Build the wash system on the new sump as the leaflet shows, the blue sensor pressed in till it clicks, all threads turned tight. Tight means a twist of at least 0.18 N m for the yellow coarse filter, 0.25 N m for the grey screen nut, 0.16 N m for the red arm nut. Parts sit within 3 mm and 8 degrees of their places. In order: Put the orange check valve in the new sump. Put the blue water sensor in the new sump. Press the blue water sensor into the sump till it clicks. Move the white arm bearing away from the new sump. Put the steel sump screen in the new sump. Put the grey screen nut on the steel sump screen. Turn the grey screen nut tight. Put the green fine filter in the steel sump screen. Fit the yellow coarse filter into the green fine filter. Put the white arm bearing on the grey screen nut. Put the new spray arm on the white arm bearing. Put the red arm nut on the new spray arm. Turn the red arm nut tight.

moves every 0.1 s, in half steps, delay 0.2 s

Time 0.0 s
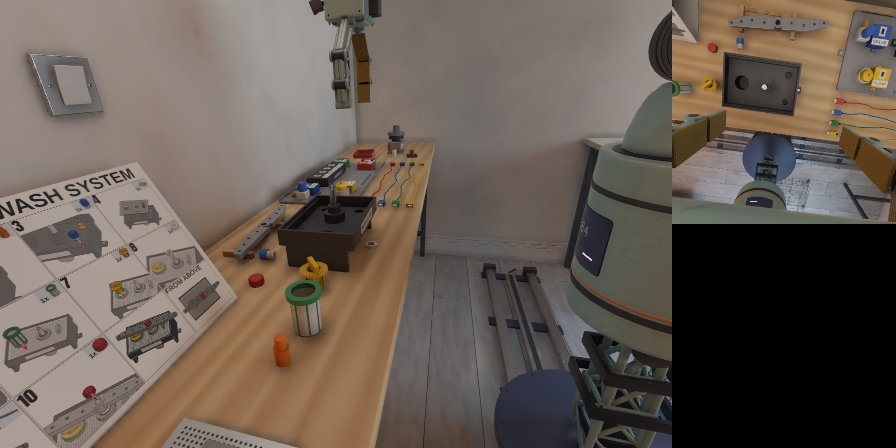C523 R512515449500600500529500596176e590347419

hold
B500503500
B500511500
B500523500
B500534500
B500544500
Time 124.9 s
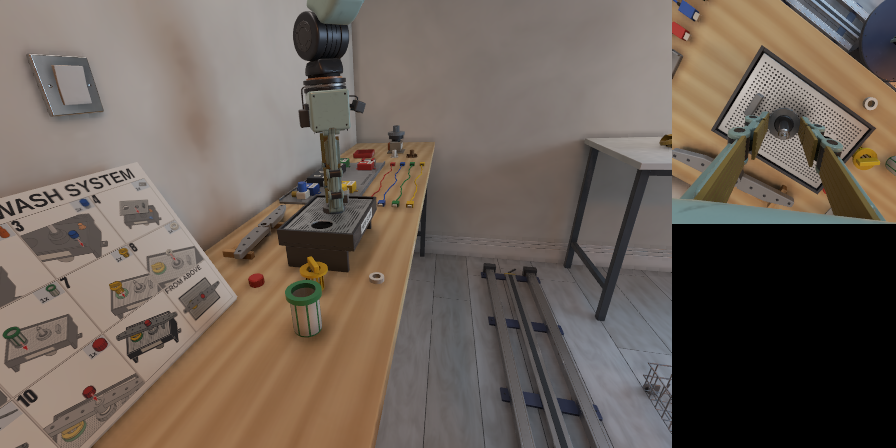C523 R496566438500600500514500401052e554402371

R499500503501522502500
R501500502501512502500
R501500502500504500500
hold
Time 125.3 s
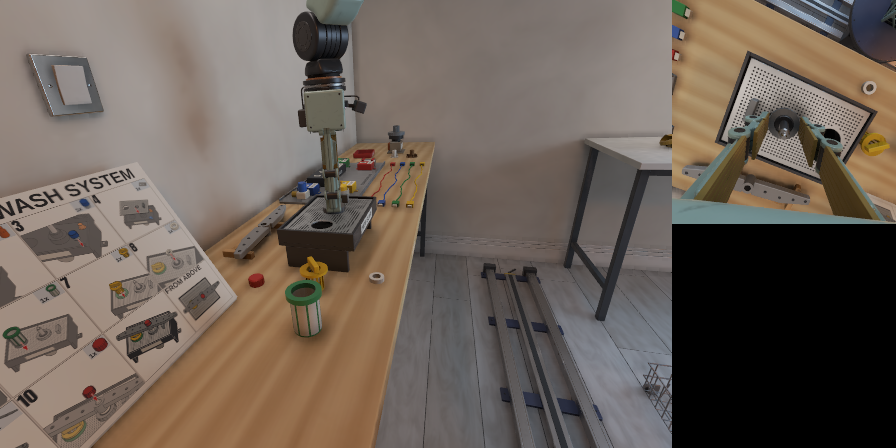C523 R496566438500600500496500400052e554402372

hold
R501500502500514500500
R501500502500526500500
R501500502500520500500
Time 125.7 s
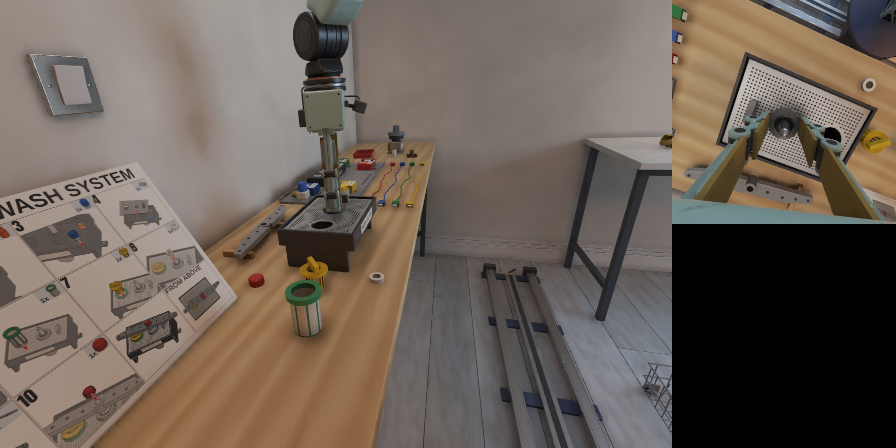C523 R496566438500600500495500400052e554402372

hold
hold
R499500503503504501510
R499500503503504501507
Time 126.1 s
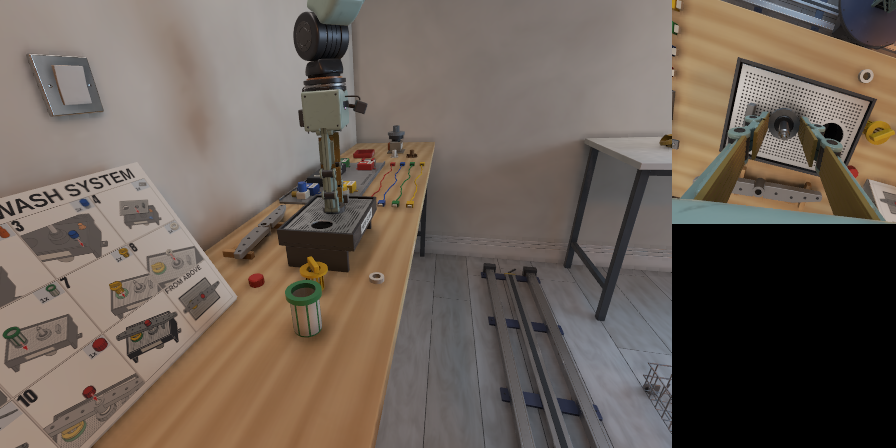C523 R496566438500600499484499401052e554402372

hold
hold
R500498500
R500492500
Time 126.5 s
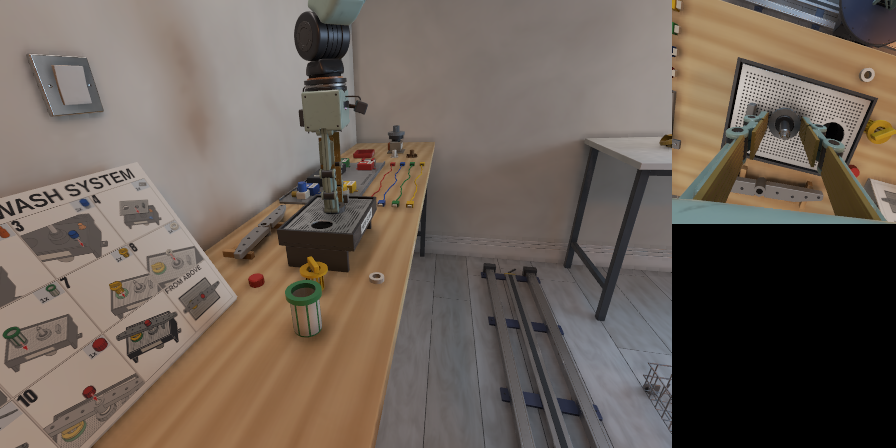C523 R496566438500600500483500401059e554402372

R500480500
R500460500
R499444498
R499436490499496498500
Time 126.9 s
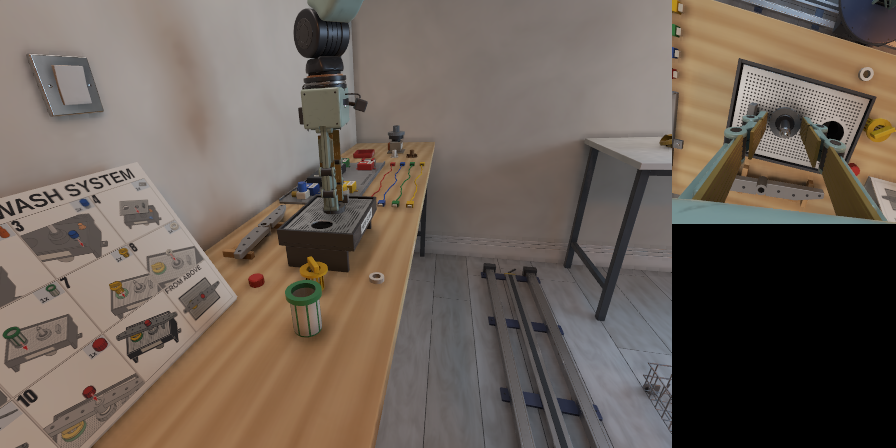C523 R496564438500600500483500402059e555401371

R496442476497490499500
R492458452498480501500
R488476430500470500519
R483496410499462498500
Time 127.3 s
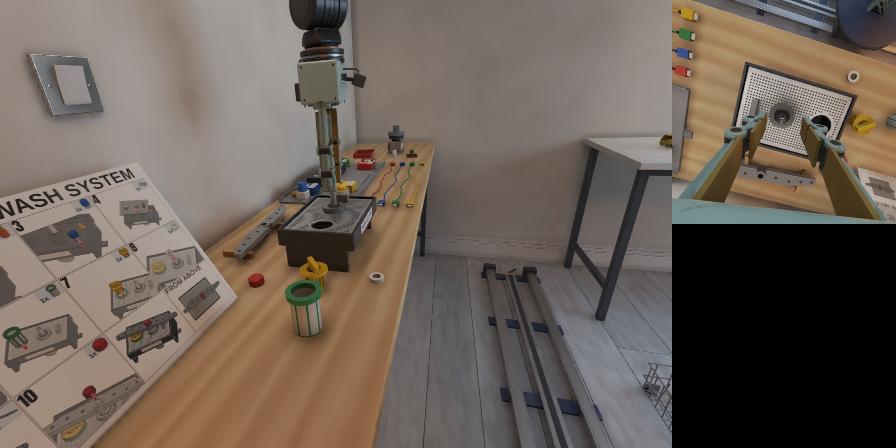C523 R496551436500600500486500401059e559396365

R484512400499458498500
R482522396497456499500
R482526394497454499500
R482528394496454499500
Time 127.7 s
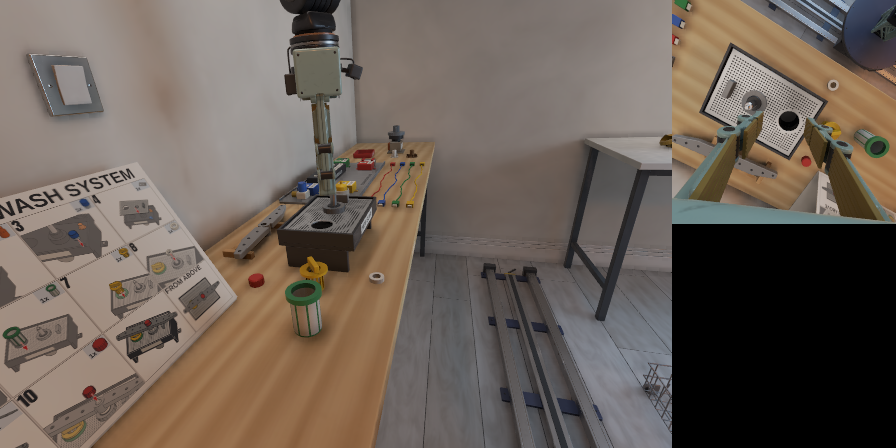C523 R493549418500600501513501401079e559390353

R484528393496454501500
R482528396496456501500
R482528396496456499500
R482528394496454499500
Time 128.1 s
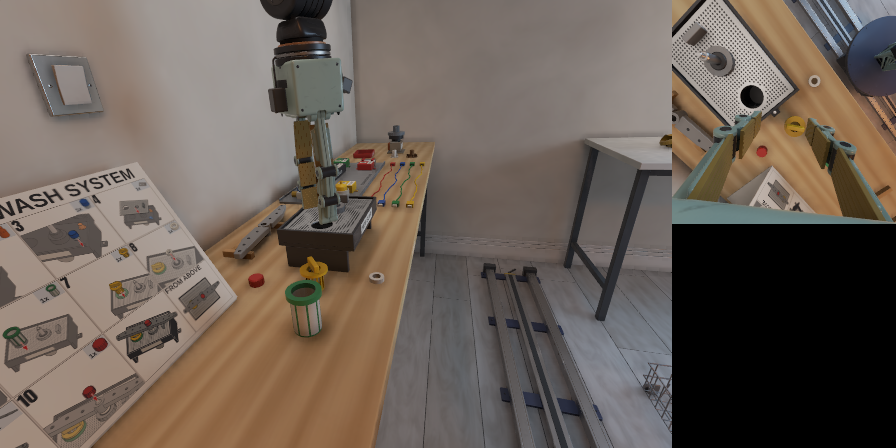C523 R490554397501600502542501409078e557387343

R482528396496456501500
R484524406496460501500
R487522420496466499500
R491516444494476500500
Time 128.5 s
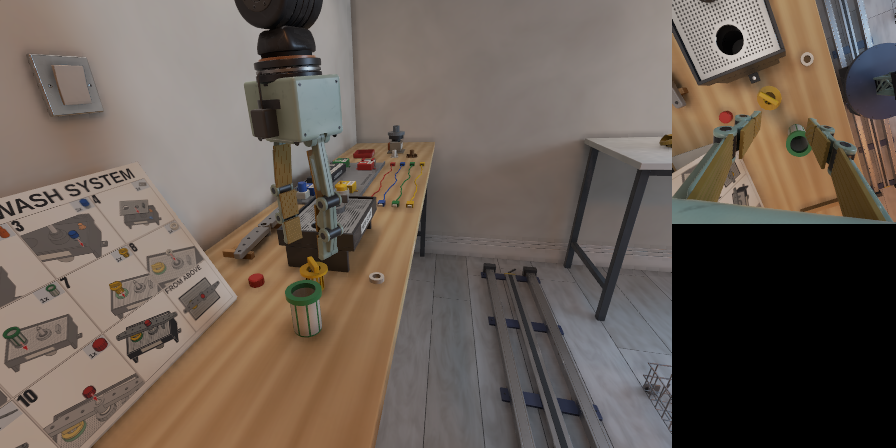C523 R486561372500600502573501432078e552386333

R494510466494484502500
R497504486
hold
hold
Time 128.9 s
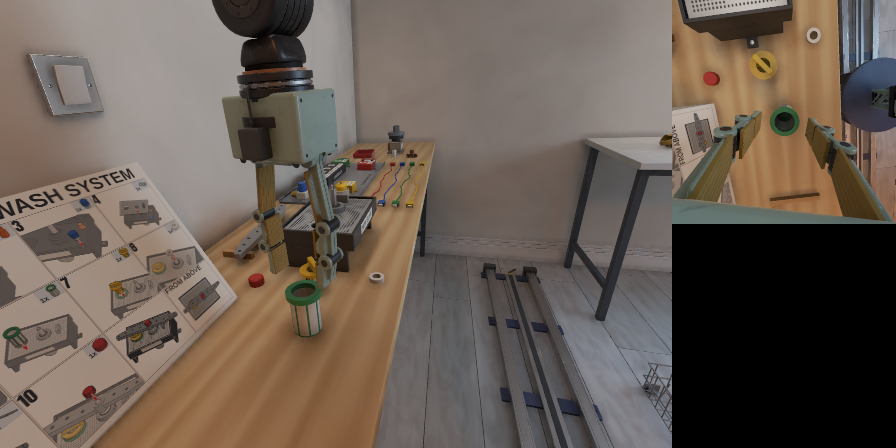C523 R485565359500600501585501448078e550386327

hold
R500508500
R501516502
R499526503
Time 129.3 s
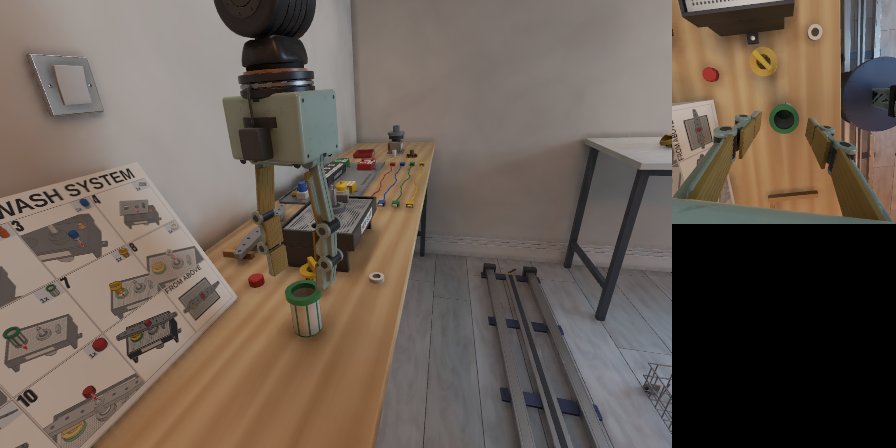C523 R484565358500600500586500448078e550386328

R501532502
R500526500
R500514500
R502504499
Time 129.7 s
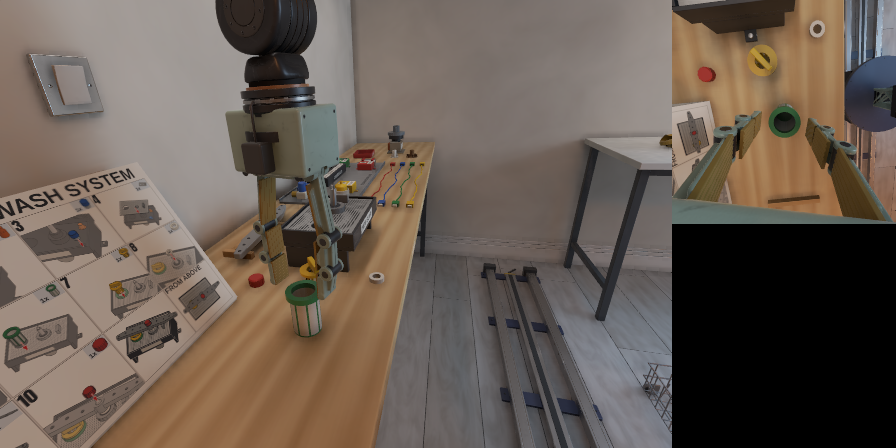C523 R484570358500600500586500448078e546389330

hold
R500500500
R500500500500500500474
hold
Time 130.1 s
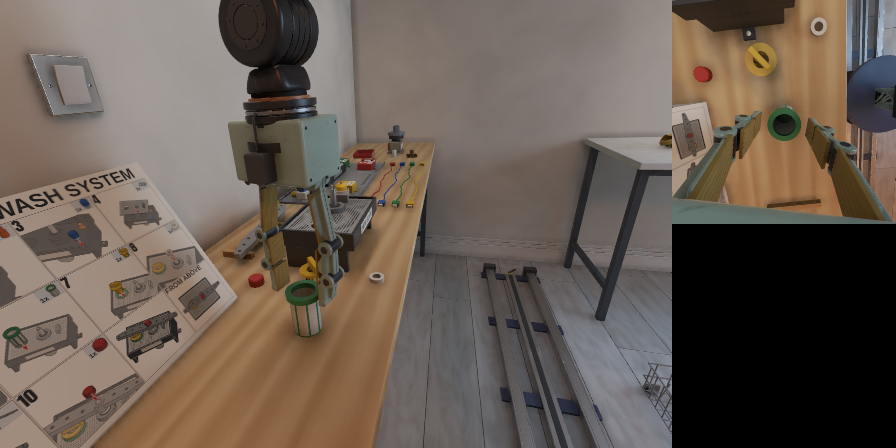C523 R485572358500600500586500448078e545390330

hold
hold
hold
hold
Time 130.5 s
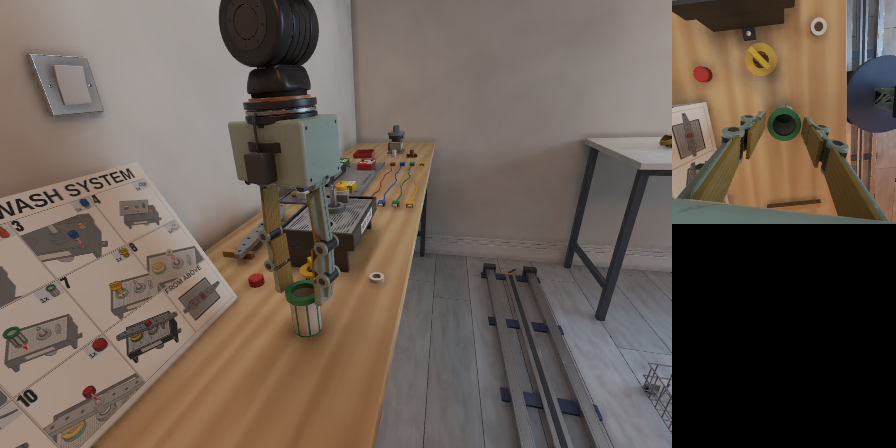C523 R485572358500600500586500448057e545390330

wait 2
R500492500
R499482503500498500500
R501466515500492500500
R504452528500484500500
R506442547499474498500
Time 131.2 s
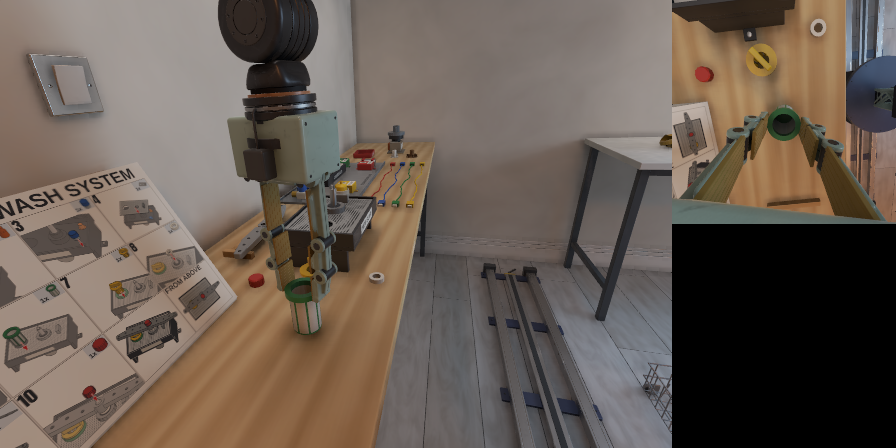C523 R485570359500600500586500449055e546389330

R505438562499468498500
R506444576500462500500
R510450581502460499500
R510460588502460499500
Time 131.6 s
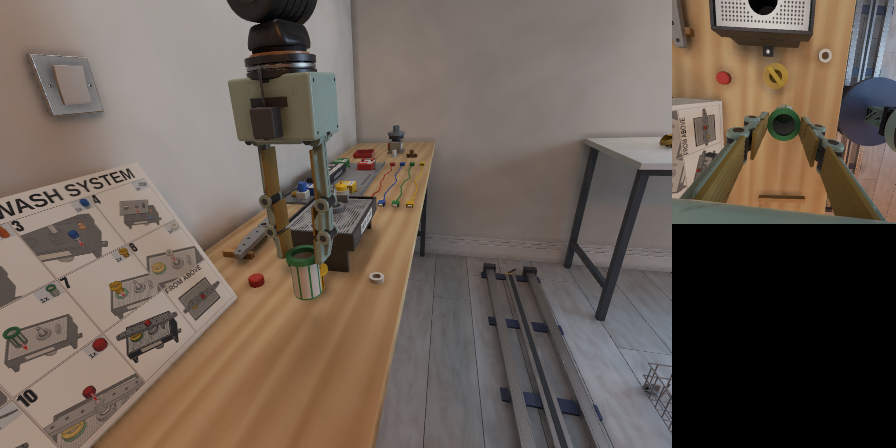C523 R485558368500600499594500465055e554385331

R509468592502458499500
R509476599502458499500
R509482599504460499500
R509490599504460499500
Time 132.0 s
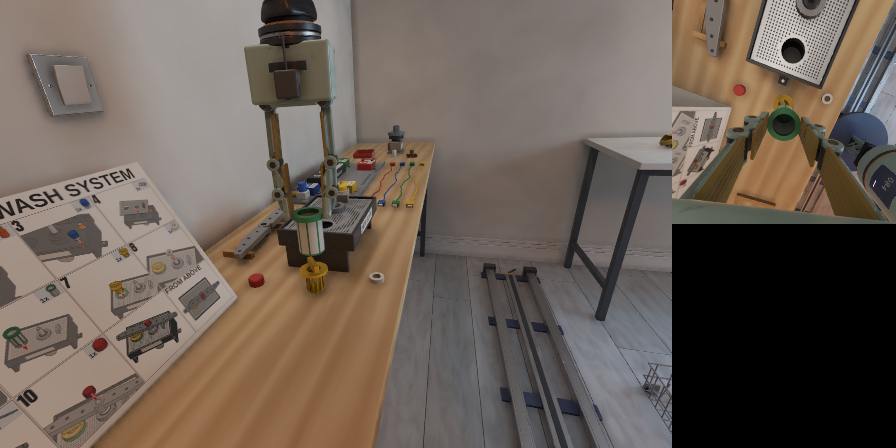C523 R487549387499600498600500496055e559385338

R510496594504460499500
R507504580504468501500
R507510561504476501500
R503512539504484499500
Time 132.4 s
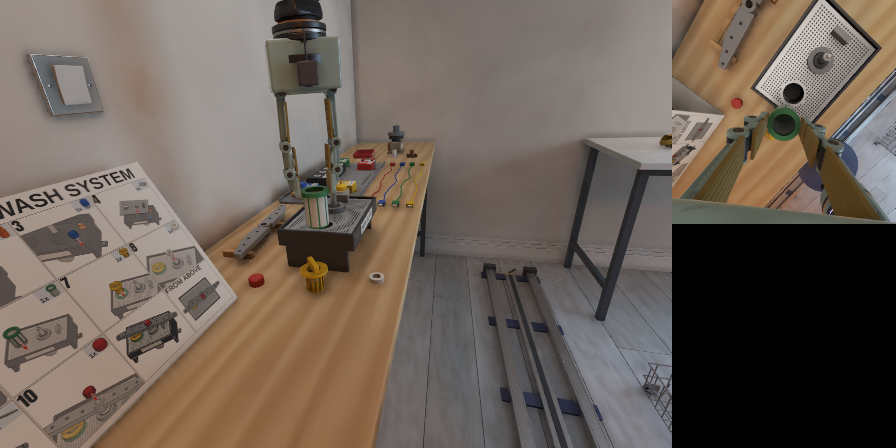C523 R489546408500600498596500526055e559388348

R501510521504492499500
R500506506
hold
hold
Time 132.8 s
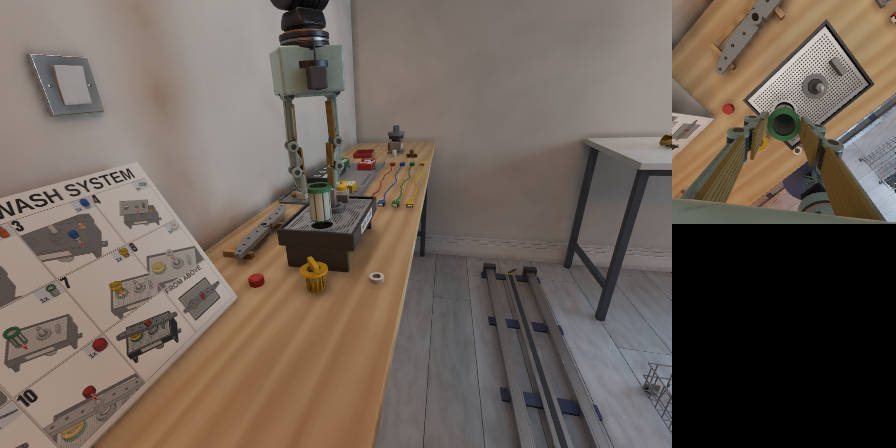C523 R489548417500600499592500539055e557391354

hold
R499504498
R499510498501500502500
R500516500
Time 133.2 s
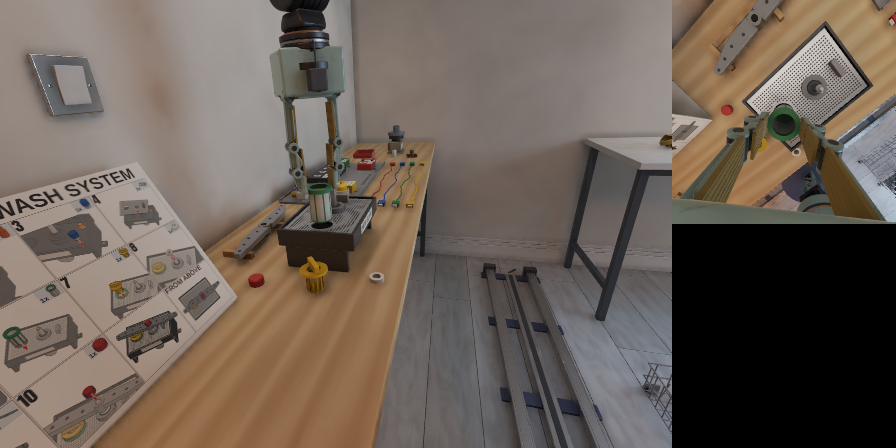C523 R489548417500600500592500539055e557391354

R502518499
R500522500
R500524500
R500532500
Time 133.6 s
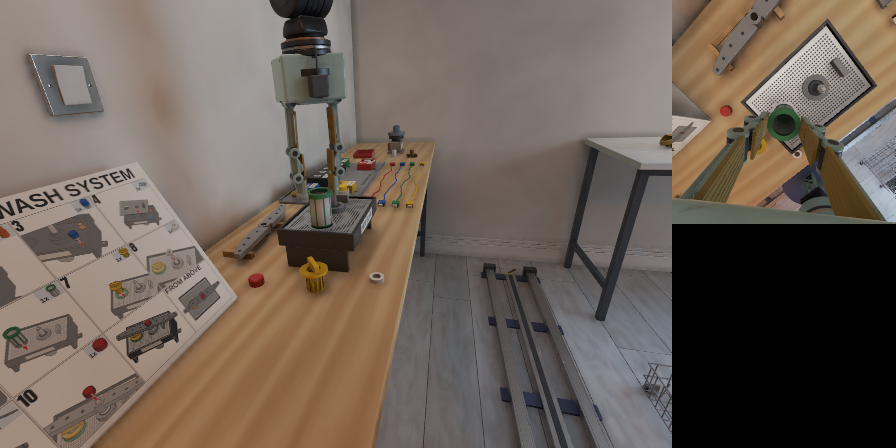C523 R489551417500600500592500539055e557392354

R500538500
R500542500
R500542500
R500536500
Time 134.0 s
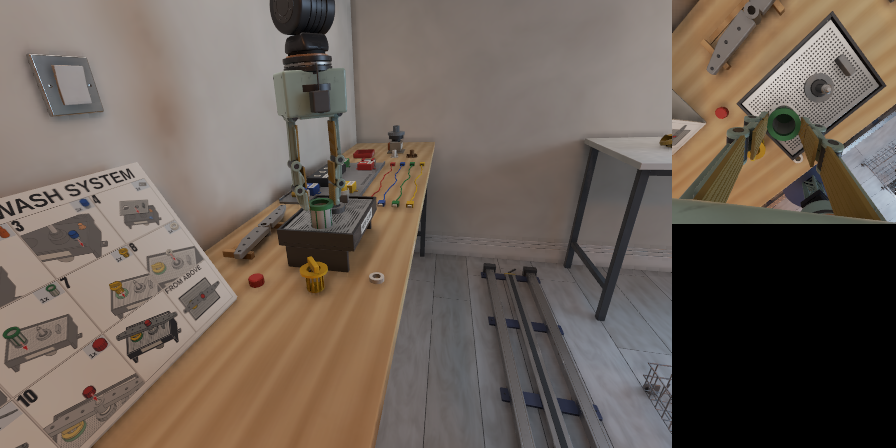C523 R489558417500600500592500539055e554394357

R500530500
R500520500
R500510500
hold
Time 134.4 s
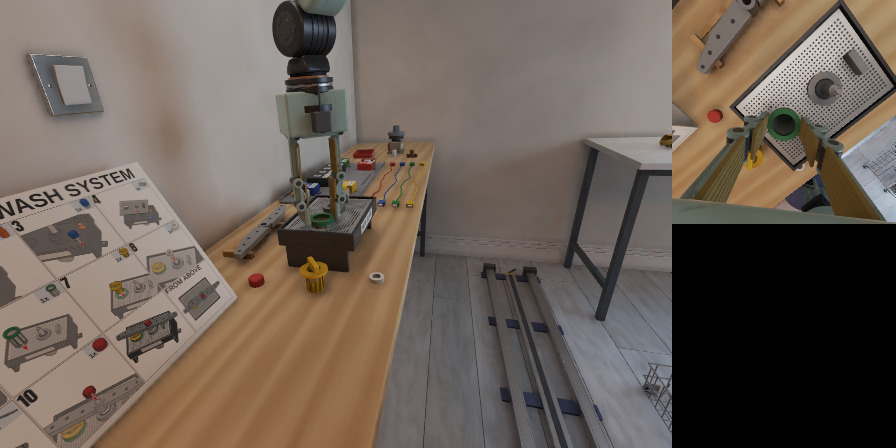C523 R489566417500600500592500539055e550398360

hold
R500500500500500500511
hold
hold
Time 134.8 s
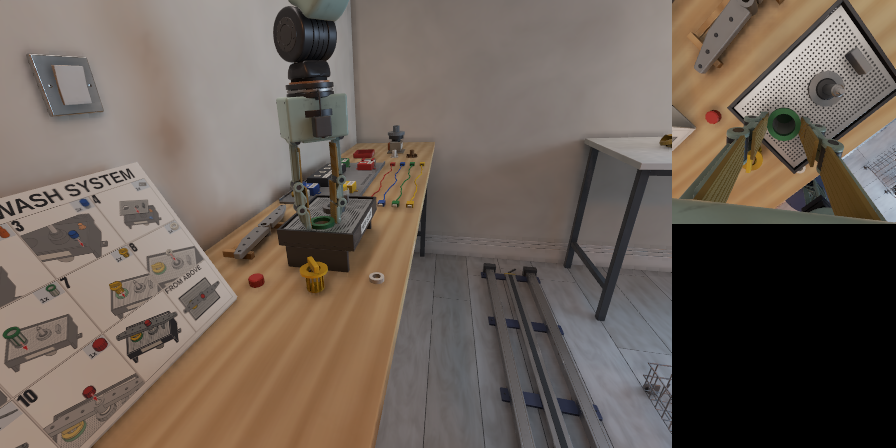C523 R489568417499600500592500539055e550398361

hold
R500496500
R500488500
R500480494
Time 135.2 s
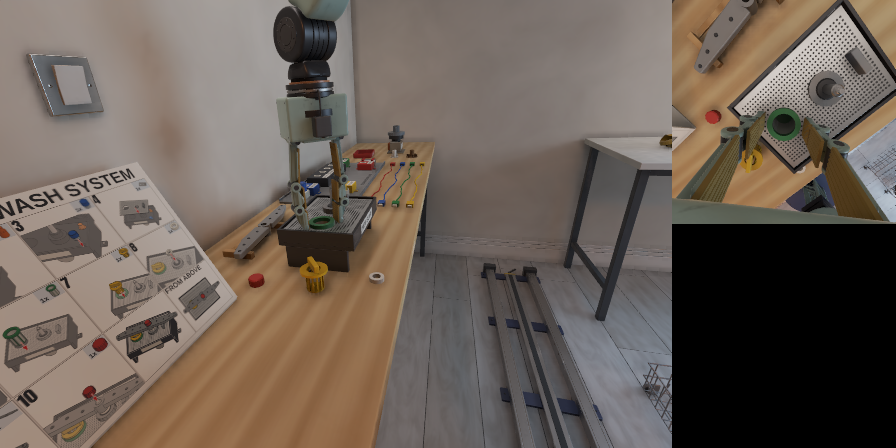C523 R489568417500600500592500539066e550398361

R498474482
R495476462500500500474
R491486439
R488498424500502500500
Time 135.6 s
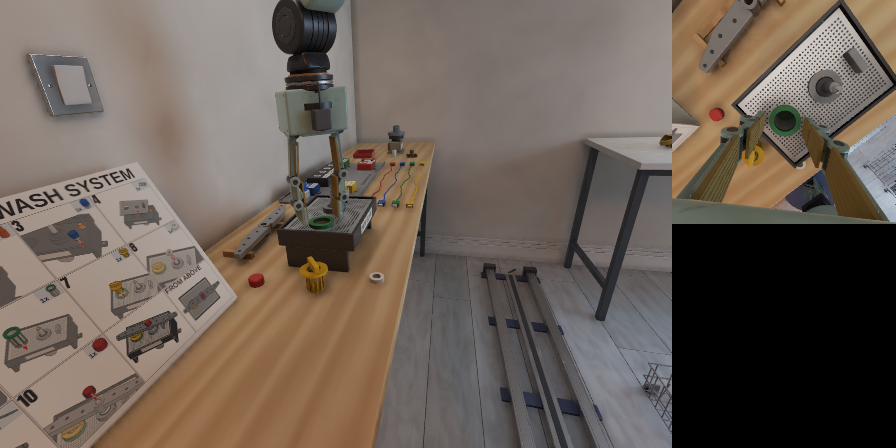C523 R489564415499600500592501539066e552396358

R488512413499502498500
R488522417497502499500
R489528427497502499500
R492528448
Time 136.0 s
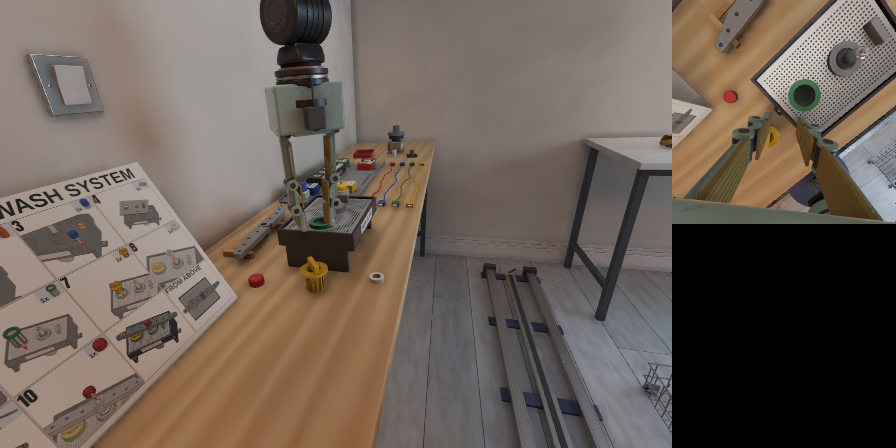C523 R487563400500600501593500538039e551392349

R494522466
R498514484
hold
R500502500498502501500
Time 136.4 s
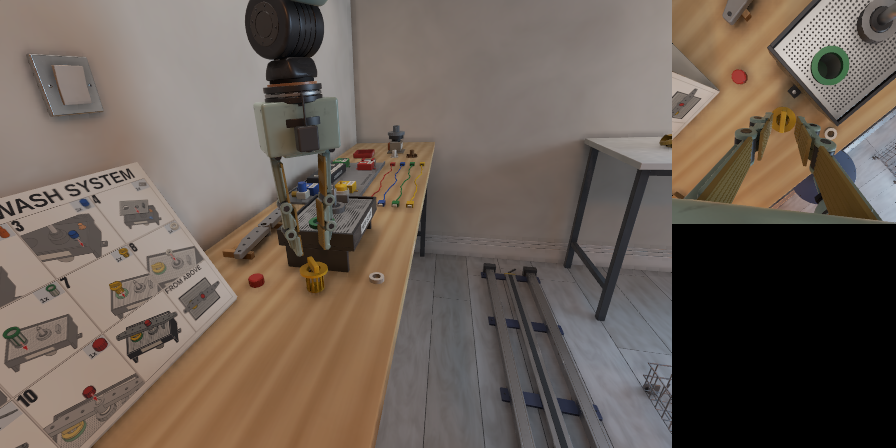C523 R486568388500600501593499537040e547393344

hold
hold
R500508500
R500520500500502500500
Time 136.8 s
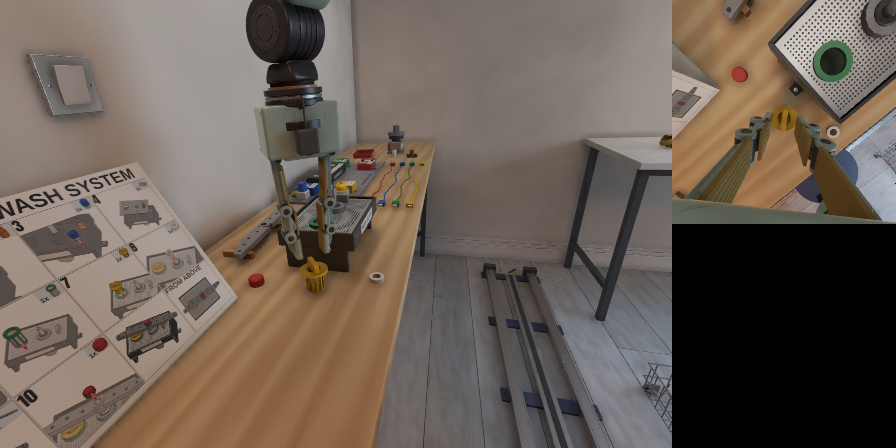C523 R486569387500600500593500536040e547393345

R501532502
R501538502500502500500
R500530500
R498518501
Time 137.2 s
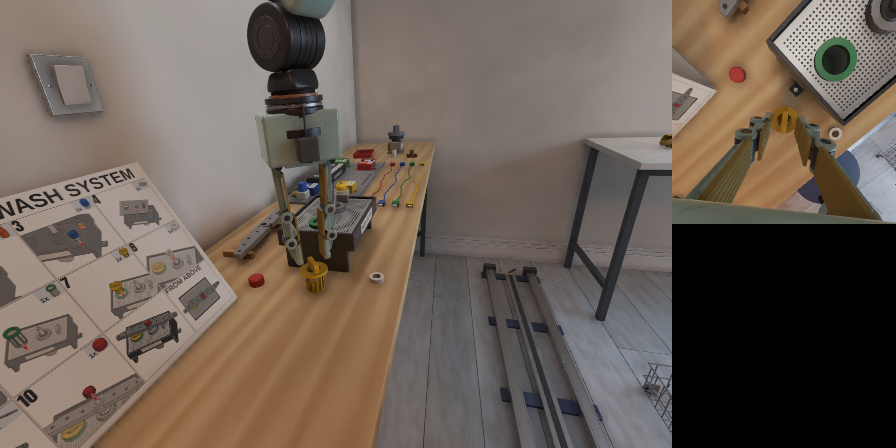C523 R486573387500600500594500535040e545395346

R500506500
hold
hold
R500502500500500500460
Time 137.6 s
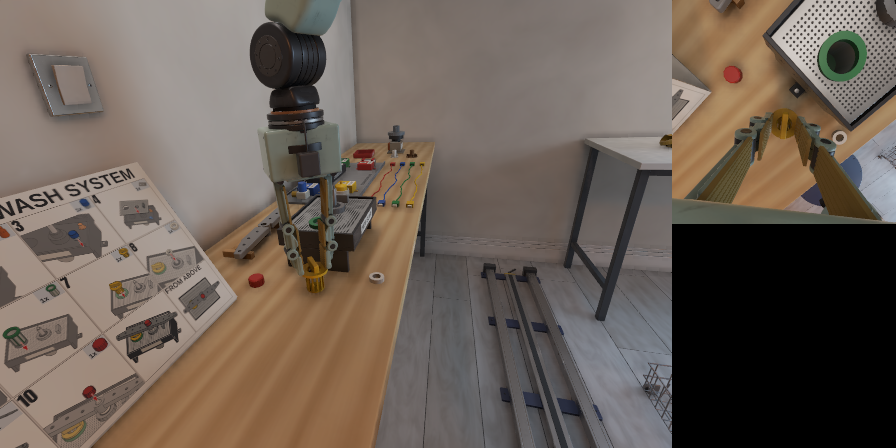C523 R486578387500600500594500535040e542397348

hold
hold
hold
R500500500
